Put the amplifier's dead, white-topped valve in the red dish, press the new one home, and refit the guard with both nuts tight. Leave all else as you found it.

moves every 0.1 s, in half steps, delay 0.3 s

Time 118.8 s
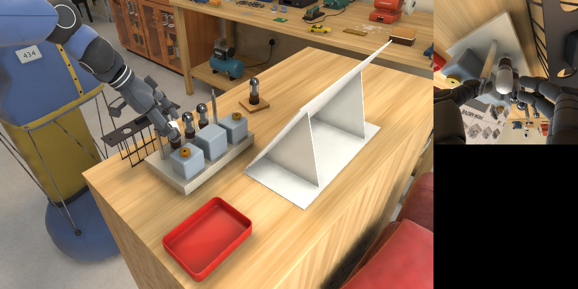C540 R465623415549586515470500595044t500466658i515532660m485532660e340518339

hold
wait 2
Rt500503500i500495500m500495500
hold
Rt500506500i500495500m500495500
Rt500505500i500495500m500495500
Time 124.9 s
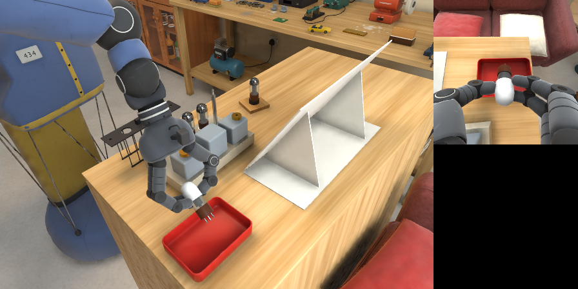C540 R482622352531587461423500436023t500473658i515519661m485517660e360503356

R502512498e504532482
R506528494e506560466
R510548488t500515494i500483490e512584458
R514560486t500514495e516582466
R510556488t500514494
R508542494
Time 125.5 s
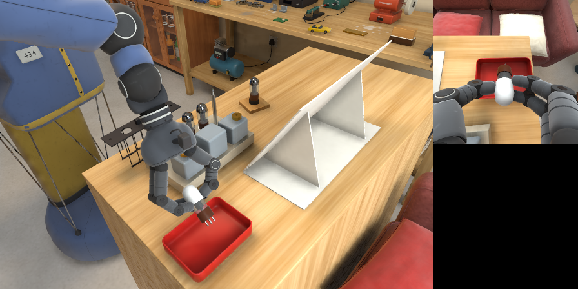C540 R483626351531587461423500437023t500472658i515519661m485517660e361513351

R504528500t500516493i500481489m500486493
R500522502t500514495i500484490m500488494
R498512502
hold
hold
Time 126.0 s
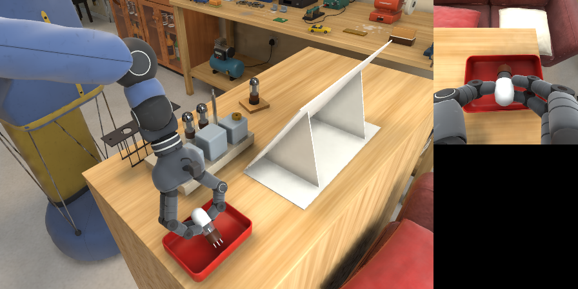C540 R485639348531587461423500437023t500473658i515519661m485517660e364522348

hold
Rt500510496i500487493m500491496
Rt500504499i500495498m500497499
Rt500499500i500501500m500501500
Rt500498500i500502500m500502500
Rt500497500i500504500m500503500
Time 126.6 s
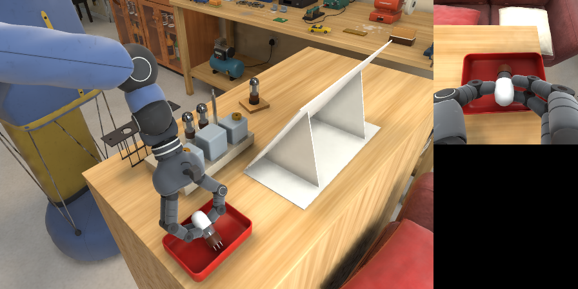C540 R485641348531587461423500437024t500472659i515519661m485517661e364523348

Rt500496500i500505500m500504500
Rt500491502i500512499m500515499
Rt500494501m500512499
Rt500498499i500507499
Rt500503499
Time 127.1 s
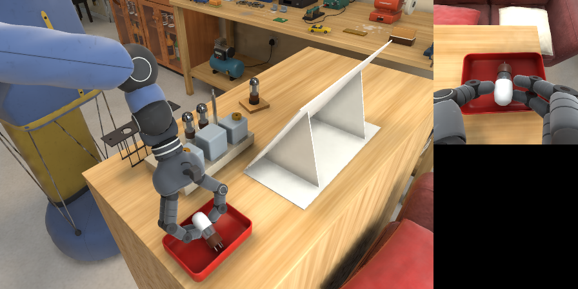C540 R485641348531587461423500437037t500466659i515526661m485524661e364523348

Rt500503499
hold
hold
hold
hold
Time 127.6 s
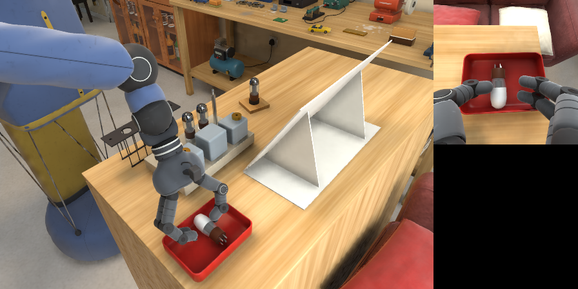C540 R485641348531587461423500437045t500466659i515533660m485533660e364523348

R498480504
R496460508
R492434514
R490416522502502498500
R498412542508510492500e484462510
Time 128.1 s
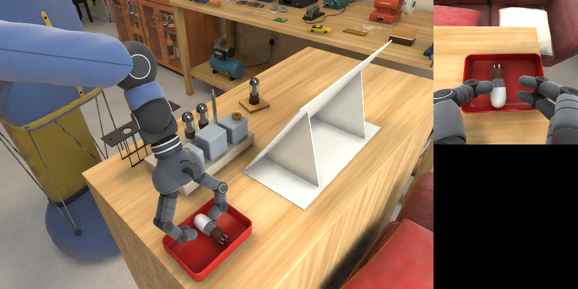C540 R485637349532587461423500437045t500466659i515533660m485533660e363521348

R510420564514518484500e492470510
R522432592522524478500e498486506
R530440608528530472500e504498504
R534444614532532470500e508502504
R534446614534532470500e510504502
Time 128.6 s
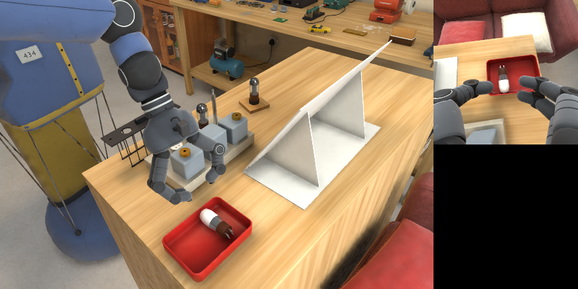C540 R486616363537586466417515447045t500466659i515533660m485533660e359511350

R534450618536532472500e516510504
R534456618538532474500e522512506
R534462620538532480500
R536466624538534488500
R538476626536536500500
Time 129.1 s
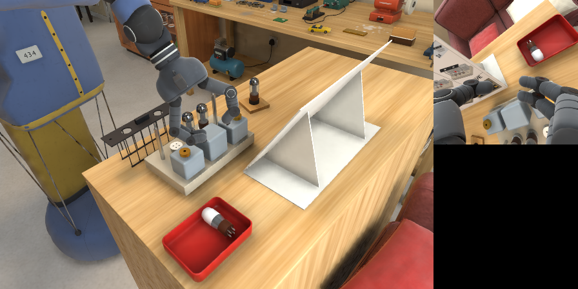C540 R496603394552583479414550485045t500466659i515533660m485533660e364511353

R540480626536538508500e586498568
R540486626534542512500e590496580
R540492626532542514500e582476596
R540496628530542514500e580478602
R538494626528542514500e572476606
